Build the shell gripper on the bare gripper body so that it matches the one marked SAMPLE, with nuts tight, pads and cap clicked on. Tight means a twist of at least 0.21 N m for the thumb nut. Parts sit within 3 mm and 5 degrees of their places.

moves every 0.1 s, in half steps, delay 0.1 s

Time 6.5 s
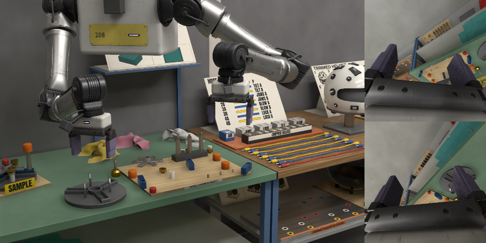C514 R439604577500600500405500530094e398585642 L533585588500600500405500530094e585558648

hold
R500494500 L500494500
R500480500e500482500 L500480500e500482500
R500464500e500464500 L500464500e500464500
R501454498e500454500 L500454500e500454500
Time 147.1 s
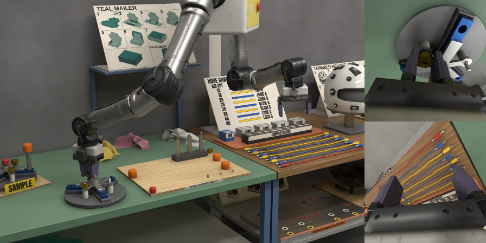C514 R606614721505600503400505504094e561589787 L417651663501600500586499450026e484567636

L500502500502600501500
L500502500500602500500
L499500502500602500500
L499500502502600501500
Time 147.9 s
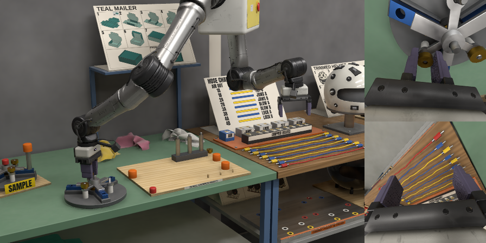C514 R606614721505600503400505504094e561589787 L417651663501600500470500405026e477559631

hold
hold
L500500500500492500500
L500500500500454500500e513512506
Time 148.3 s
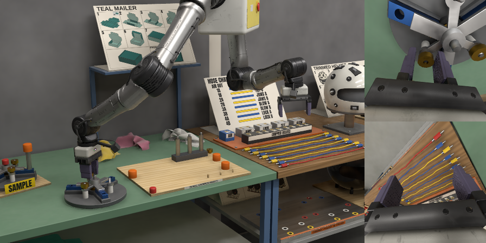C514 R606614721505600503400505504094e561589787 L417651663500600500468500405034e477559631

L500500500500412500500
L503502499500390500500
L501502498500386500500
L500500500500386500500
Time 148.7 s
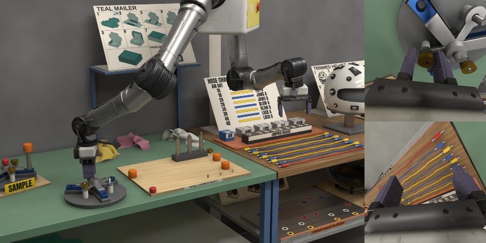C514 R606614721505600503400505504094e561589787 L417651663500600500521500402034e480563633

L500500500500386500500
L500500500498386499500
L500500500498386499500e522528525
L500500500500386500500
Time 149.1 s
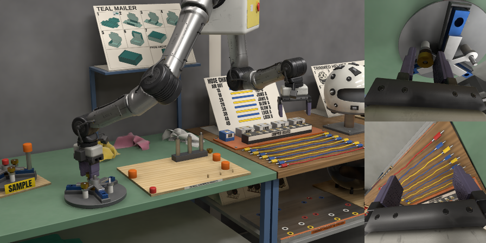C514 R606614721505600503400505504094e561589787 L417651663500600500587500450034e484567636

L502502501500386500500
L500502500498386499500
L499500502498386499500
L500500500498386499500
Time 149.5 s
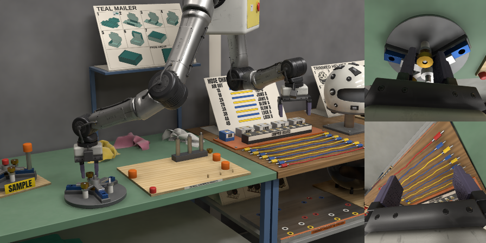C514 R606614721505600503400505504094e561589787 L417651663501600500595499531034e489573642

L500500500500386500500
L500500500499386502500
L500500500497386501500e518528551
L500502500498386499500
